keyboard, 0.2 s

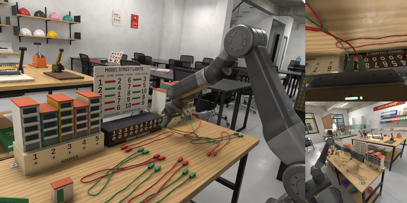R 94 396 1033, -34 87 36, -72 1 -69, 12. Base. Camera 466, 2 26 97, 100 -8 0

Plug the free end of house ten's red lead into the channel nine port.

> a10 f12 w7 q1 x12
